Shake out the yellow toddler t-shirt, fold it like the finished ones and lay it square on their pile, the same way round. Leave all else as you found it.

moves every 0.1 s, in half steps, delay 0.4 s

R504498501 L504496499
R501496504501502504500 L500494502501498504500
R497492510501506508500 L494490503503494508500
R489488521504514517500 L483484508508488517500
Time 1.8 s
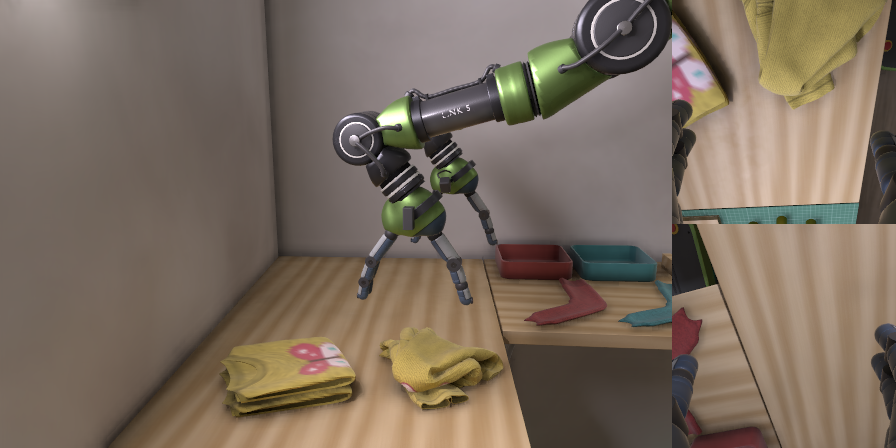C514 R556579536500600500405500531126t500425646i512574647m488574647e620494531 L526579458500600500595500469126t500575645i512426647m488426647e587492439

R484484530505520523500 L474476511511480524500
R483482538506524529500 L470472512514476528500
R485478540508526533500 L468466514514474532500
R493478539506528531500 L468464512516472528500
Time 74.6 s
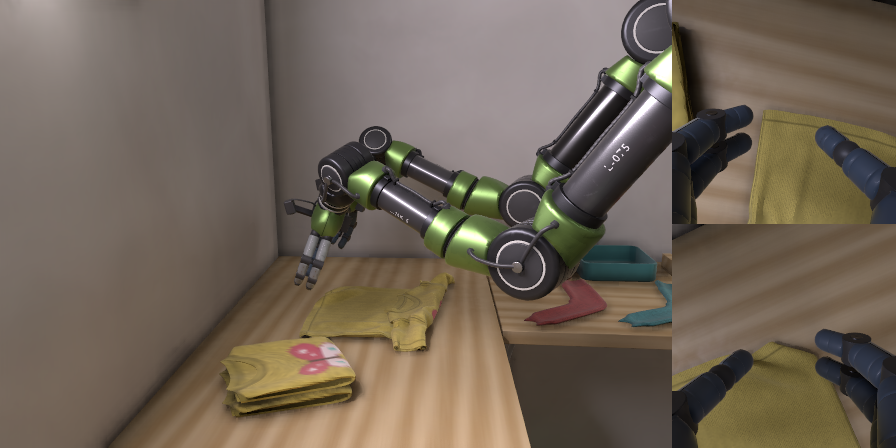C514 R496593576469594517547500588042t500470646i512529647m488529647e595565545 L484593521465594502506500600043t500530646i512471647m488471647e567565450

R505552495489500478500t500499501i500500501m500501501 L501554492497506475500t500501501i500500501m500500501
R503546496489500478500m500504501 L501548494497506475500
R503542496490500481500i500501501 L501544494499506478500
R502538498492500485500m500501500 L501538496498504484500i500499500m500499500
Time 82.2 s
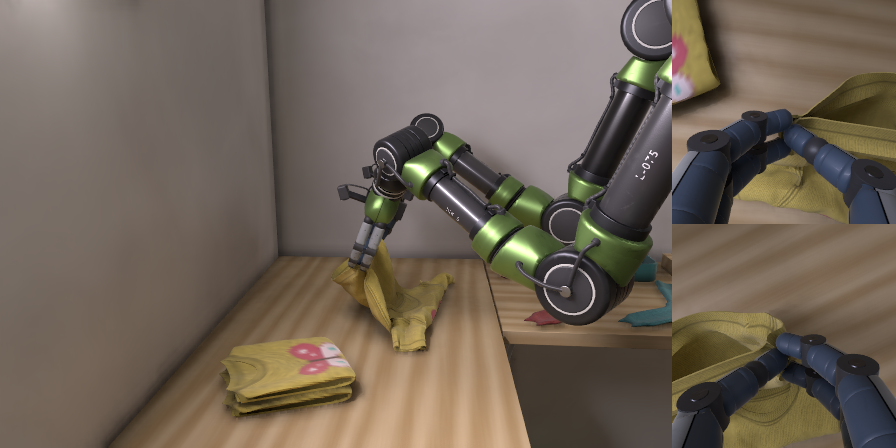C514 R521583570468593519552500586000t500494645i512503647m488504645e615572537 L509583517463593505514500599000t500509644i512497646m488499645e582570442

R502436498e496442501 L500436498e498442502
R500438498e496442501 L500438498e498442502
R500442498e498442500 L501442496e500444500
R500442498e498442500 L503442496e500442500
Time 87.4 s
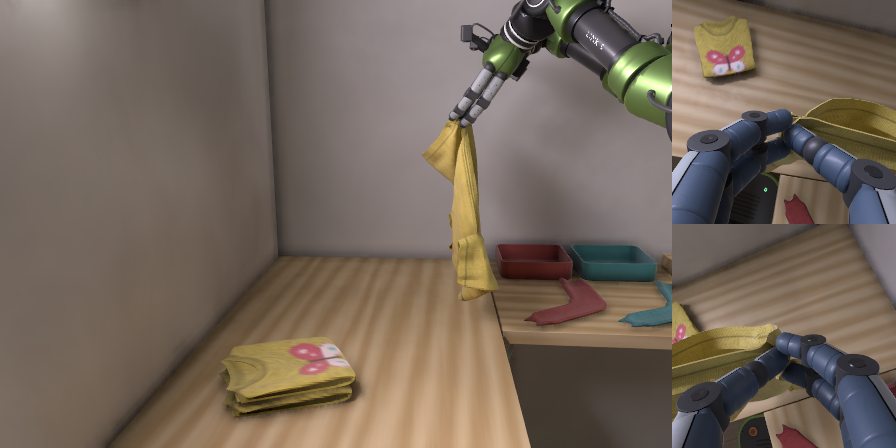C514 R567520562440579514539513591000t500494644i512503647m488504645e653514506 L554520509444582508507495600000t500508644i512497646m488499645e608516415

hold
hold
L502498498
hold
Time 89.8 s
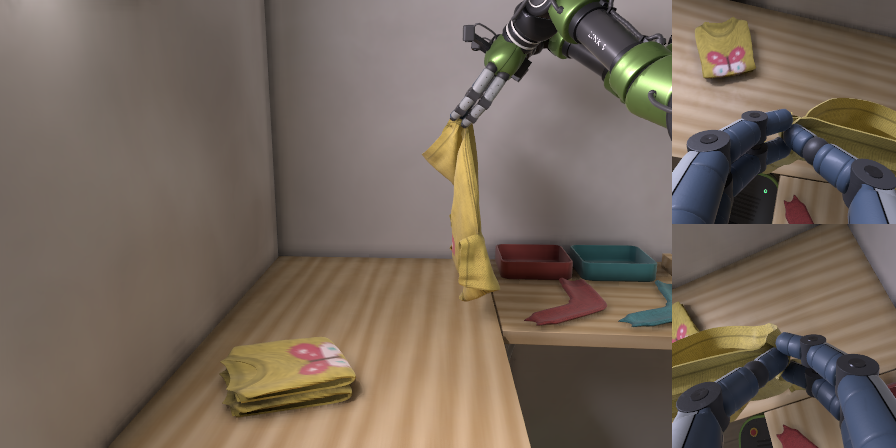C514 R567520562440579514539514591000t500494644i512503647m488504645e653514506 L554520509443582508507495600000t500508644i512497646m488499645e608516415

hold
hold
hold
hold
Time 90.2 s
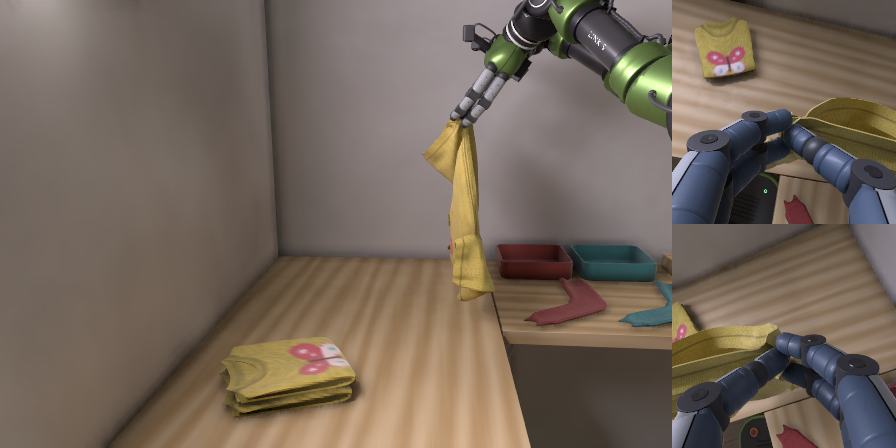C514 R567520562440579514539514591000t500494644i512503647m488504645e653514506 L554520509443582508507495600000t500508644i512497646m488499645e608516415

hold
hold
hold
hold
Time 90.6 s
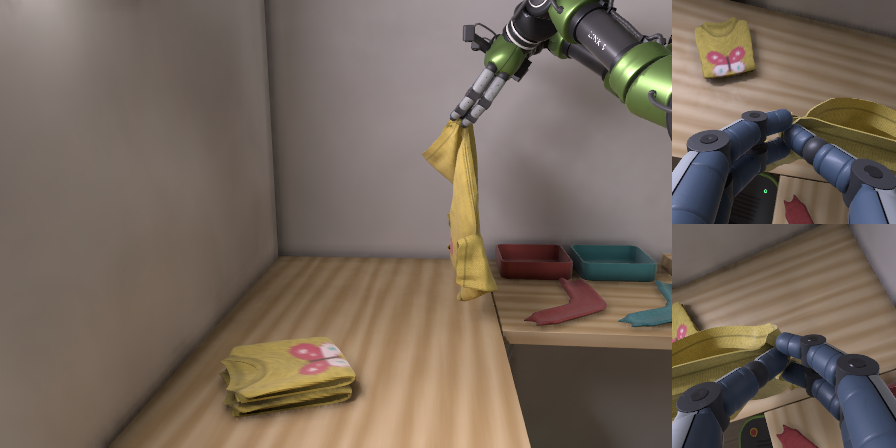C514 R567520562440579514539514591000t500494644i512503647m488504645e653514506 L554520509443582508507495600000t500508644i512497646m488499645e608516415

hold
hold
hold
R508500497 L511502495
R517504494 L521504493
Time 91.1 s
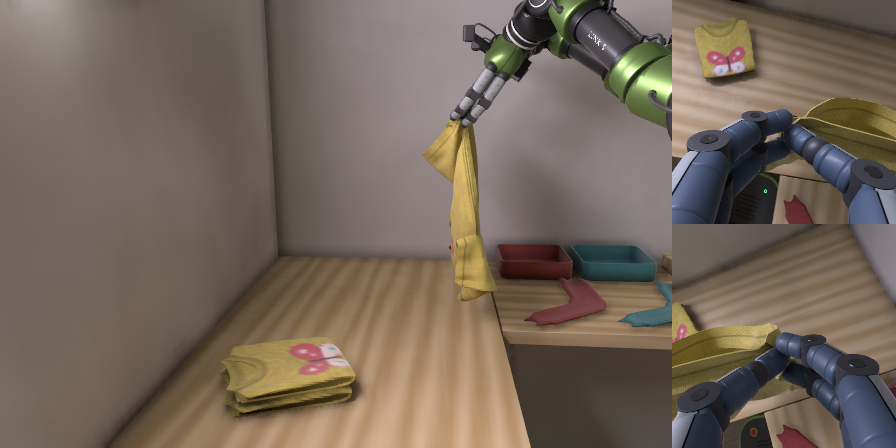C514 R567520562440579514539514591000t500494644i512503647m488504645e653514506 L554520509443582508507495600000t500508644i512497646m488499645e608516415

R525508493500502502500 L534510490500500502500
R532512490499502504500 L542512487499500504500
R532516490499502506500 L544516488497500506500
R530516490499502506500 L540518487
R523520493499502504500 L532520490497500506500
R519520494499504504500 L525520493
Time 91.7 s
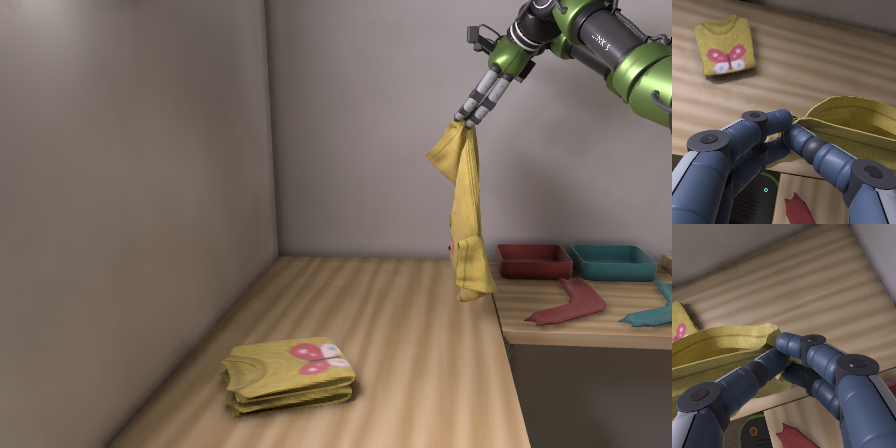C514 R569521562440578514540514591000t500494644i512503647m488504645e654513503 L557521508443582508507495600000t500508644i512497646m488499645e609516412

R513522496 L517522494499502504500
R508522497499502504500 L510522497499502504500
R500522498 L502522498
R492522501 L494522501
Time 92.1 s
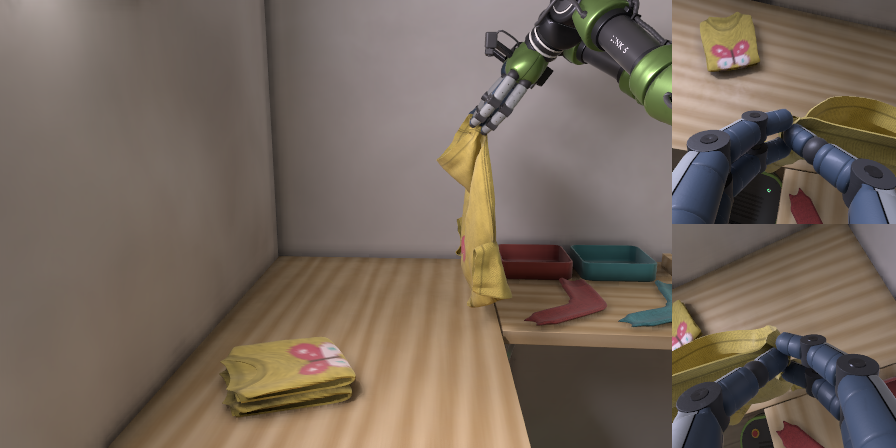C514 R573523560438577514540516590000t500494644i512503647m488504645e655512498 L562523507441580507507497600000t500508644i512498646m488499645e609516409

R483522504 L484522502
R477522505 L477522503
R471524506 L471524504
R469526506 L467526506
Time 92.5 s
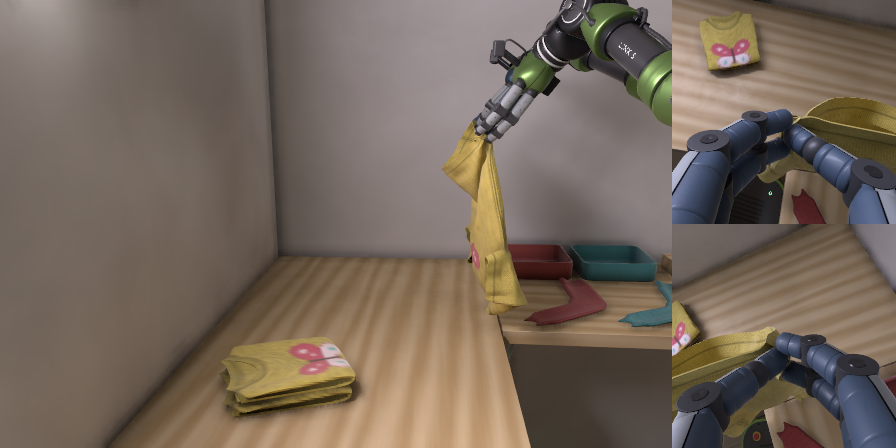C514 R575527560436576515541517590000t500494644i512503647m488504645e656511494 L564527506439579507508497600000t500508644i512498646m488499645e609515406

R467528506 L467528506
R465530505500500498500 L465532505500500498500
R463534505501500496500 L463534505501502496500
R461538507501500494500 L461538507501504494500
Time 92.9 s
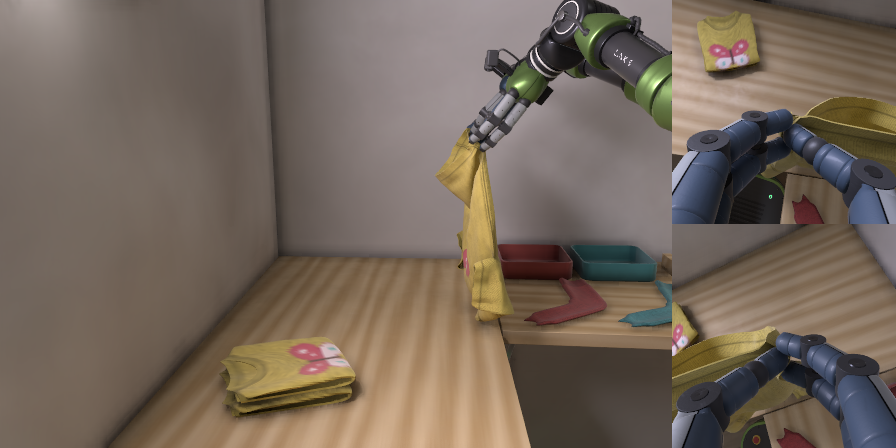C514 R571530561436576515541517590000t500494644i512503647m488504645e657511496 L561530507439579507508497600000t500508644i512498646m488499645e610515406

R458542509501500494500 L459542507501504494500
R457544508501500494500 L457544508501504494500
R455546508499500494500 L453546508501504494500
R453548508499500494500 L451548508501504494500
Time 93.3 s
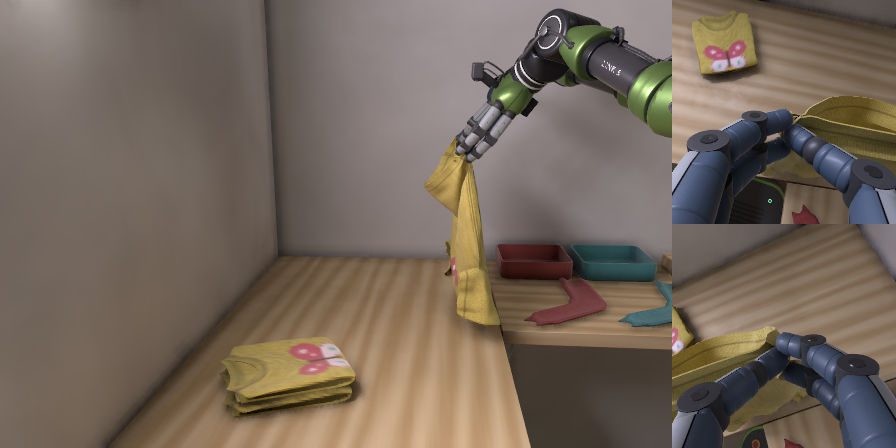C514 R566535562437576515541516590000t500494644i512503647m488504645e657512500 L555535508440579507509497600000t500508644i512498646m488499645e610515407

R451550508499500494500 L451550508501504492500
R448550509501500494500 L450552510501504492500
R448550509501500494500 L448552509503504494500
R448550509501500494500 L449552507501504494500
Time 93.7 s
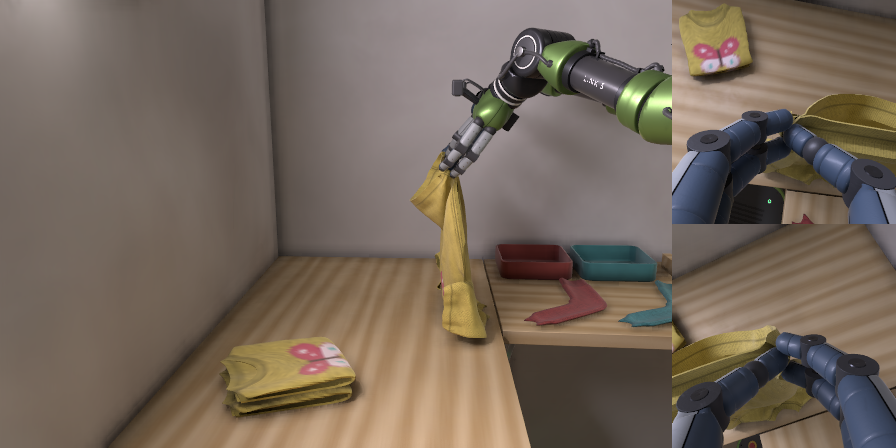C514 R559542563440578515541515590000t500494644i512503647m488504645e655514506 L548542510443581509511497599000t500508644i512498646m488499645e610516409

R450550510499500494500 L449552507501504494500
R451550508499500494500 L448550509501504494500
R448550509499500492500 L448550509501504494500
R448550509499500492500 L448550509501504494500
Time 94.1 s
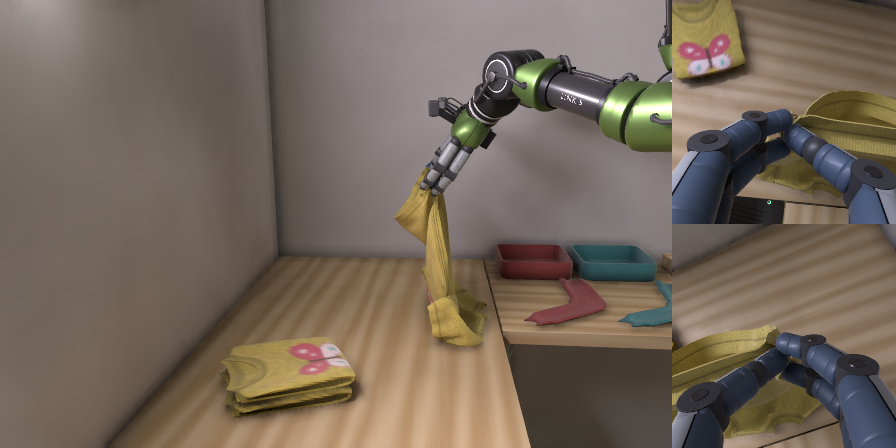C514 R551551565443581514542514590000t500494644i512503647m488504645e651515512 L540551511446584510513496599000t500508644i512498646m488499645e609516413

R446552509499500492500 L446552509499504494500
R446552509499502492500 L446552509499502494500
R446552509499502492500 L444552509499504494500
R446552509499502492500 L446554509499504492500
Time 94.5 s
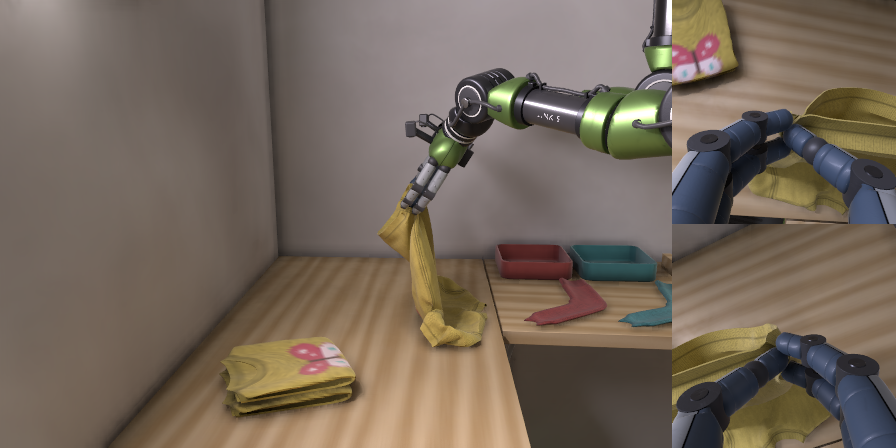C514 R542559567446583514542513590000t500494644i512503647m488504645e646516518 L532559513449585511515495599000t500508644i512498646m488499645e606516418

R444552511499502492500 L444552509
R444554511499500492500 L444554509501504494500
R442554510499500492500 L442554508499504494500
R442554510499500492500 L440556510499504492500
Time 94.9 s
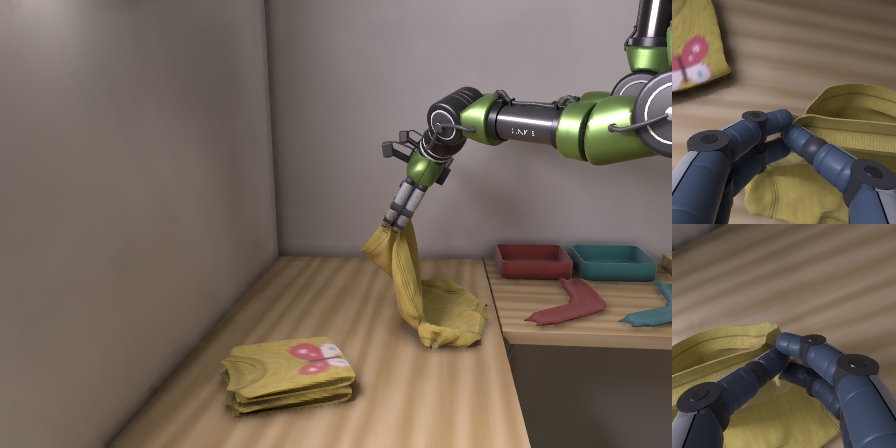C514 R534568568450586514543511589000t500494644i512503647m488504645e638516524 L523568515453587512516496599000t500508644i512498646m488499645e602515424

R440554508499502492500 L440556510
R442554510499502492500 L442554510501502494500
R451546508501502492500 L451546508501502494500
R461536507 L459536505501502496500
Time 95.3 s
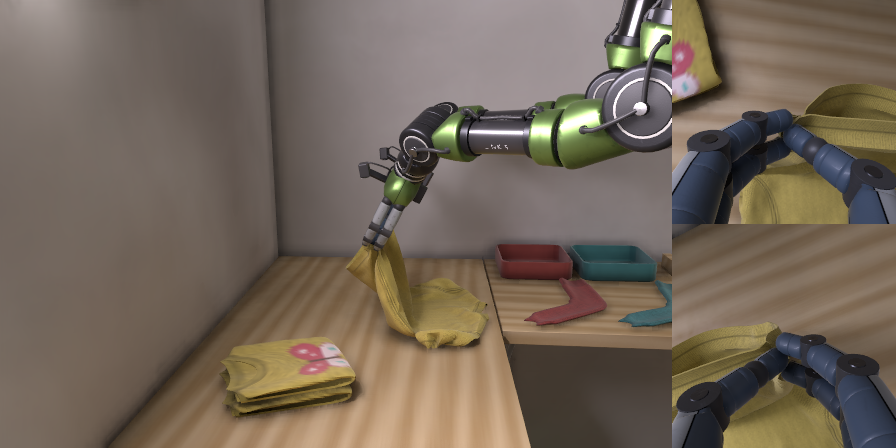C514 R525577570454588513544510589000t500494644i512503647m488504645e629514530 L514576516456589512518495598000t500508644i512498646m488499645e594514430

R475522503501500496500 L475522503
hold
hold
hold
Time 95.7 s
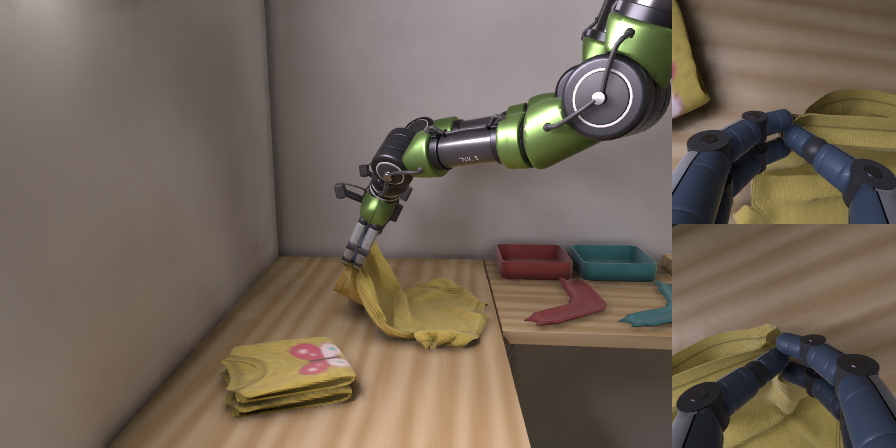C514 R515585572458590513546508589000t500494644i512503647m488504645e617511537 L505585518460591513519495598000t500508644i512498646m488499645e585511437

hold
hold
hold
hold
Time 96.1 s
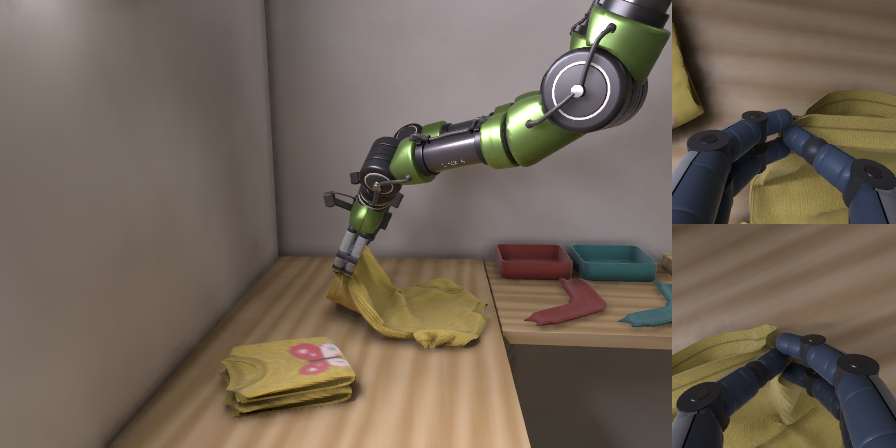C514 R512589573460591513546507589000t500494644i512503647m488504645e613509539 L502588519461591513520495598000t500508644i512498646m488499645e581509440

hold
hold
hold
hold
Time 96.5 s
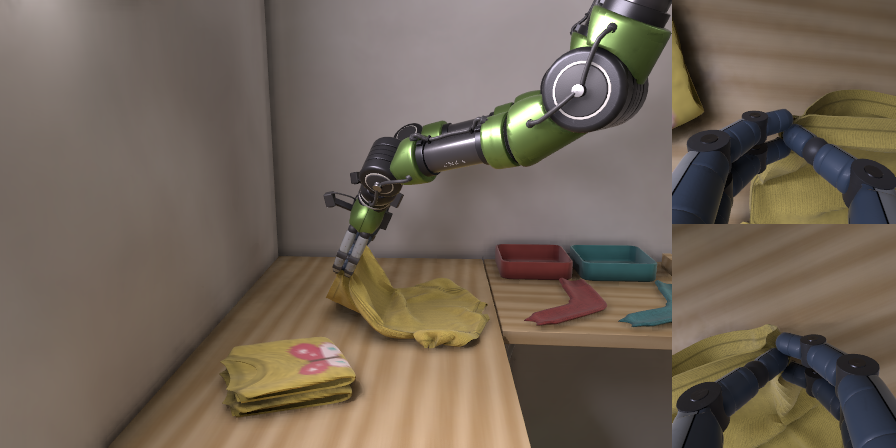C514 R512588573460591513546507589000t500494644i512503647m488504645e612509539 L502588519461591513520495598000t500508644i512498646m488499645e581509440

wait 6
Re500510500 Le498508502
R502496498e502516498 Le500516500
Re504524497 Le502522498
Re504526497 Le503526496
Re504530497 L502496498e503530496
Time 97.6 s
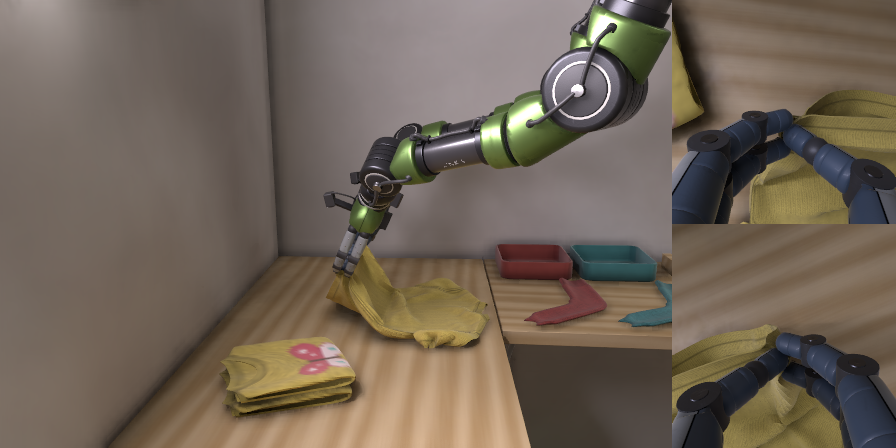C514 R512588573460591513546507589000t500494644i512503647m488504645e613510539 L502588519461591513520495598000t500508644i512498646m488499645e581509440

Re506534497 Le503534496
Re506540497 Le504538497
Re506544497 Le504544497
Re506548497 Le504546497
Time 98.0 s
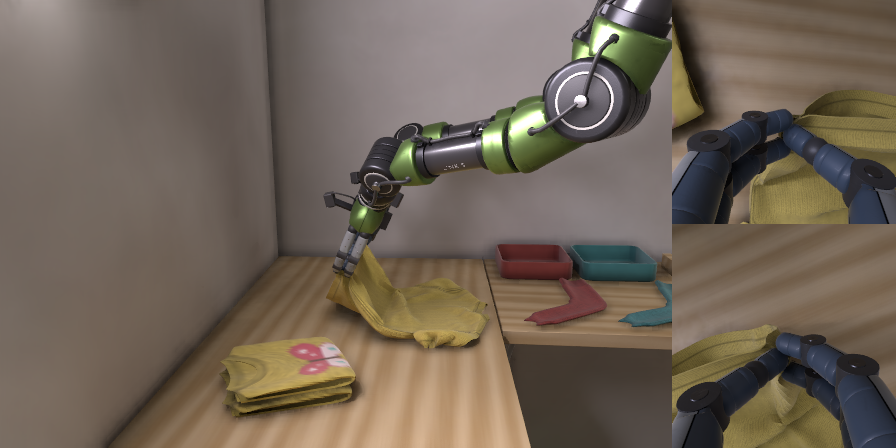C514 R512588573460591513546507589000t500494644i512503647m488504645e614512538 L502589519461591513520495598000t500508644i512498646m488499645e582512439

Re506550497 Le503550496
Re504552497 Le503552496
Re504554497 Le502554498
Re502556498 Le500556498
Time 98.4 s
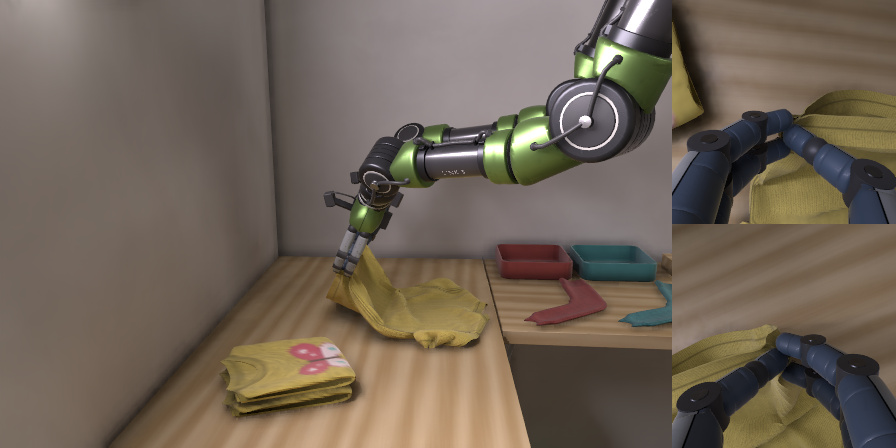C514 R512588573460591513546507589000t500494644i512503647m488504645e615518538 L502588519461591513520495598000t500508644i512498646m488499645e583518438

Re502558498 Le500556500
Re500558500 L500498498498500500500e498556500
Re500558500 Le498556502
Re498558502 Le498556502
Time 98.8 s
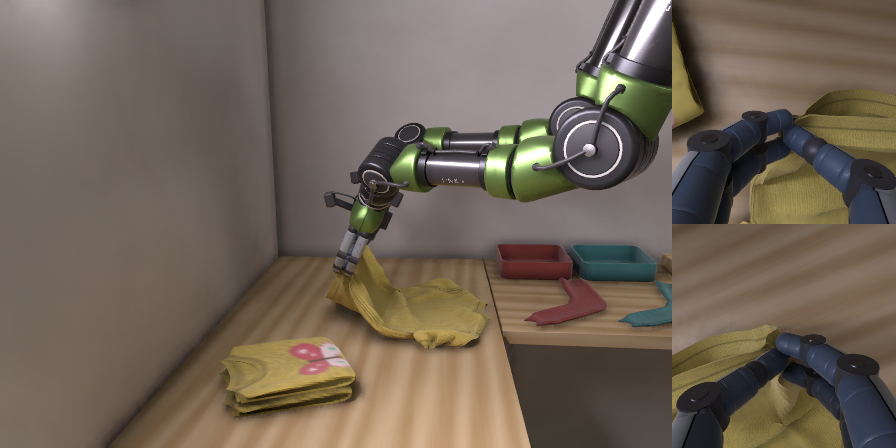C514 R512588573460591513546507589000t500494644i512503647m488504645e617529537 L502588519461591513520495598000t500508644i512498646m488499645e584528437

Re498556502 Le496556501
Re496556503 Le496556503
Re494556503 Le496556503
Re493556505 Le493556505
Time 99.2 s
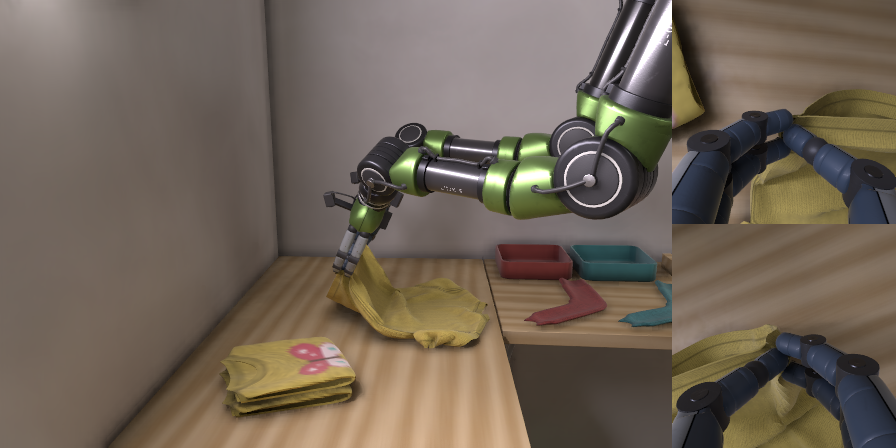C514 R512588573460591513546507589000t500494644i512503647m488504645e617536536 L502588519461591512520495598000t500508644i512498646m488499645e585535437

Re491556505 Le493556505
Re491556505 Le491556507
Re489556507 Le491556507
Re489554507 Le489554509
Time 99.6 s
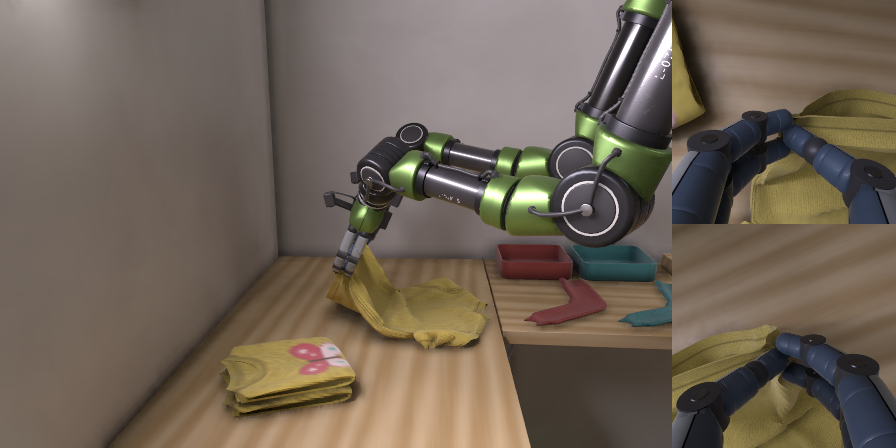C514 R512588573460591513546507589000t500494644i512503647m488504645e617545536 L502588519461591512520495598000t500508644i512498646m488499645e584544437

Re487552508 Le489552509
Re487552508 Le489552509
Re485552508 Le487552510
Re485552510 Le487552510
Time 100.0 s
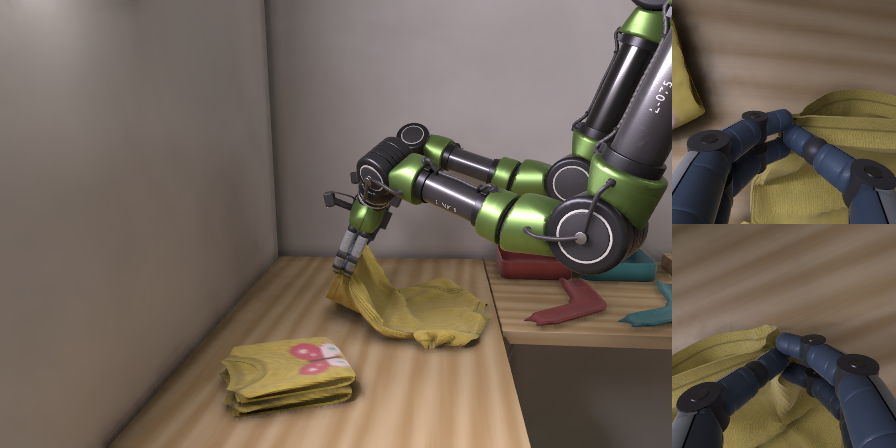C514 R512588573460591513546507589000t500494644i512503647m488504645e616554537 L502588519461591512520495598000t500508644i512498646m488499645e584553438

Re485552510 Le484550512
Re485546510 Le486546512
Re485540508 Le487540510
Re487532508 L502500498e489532509
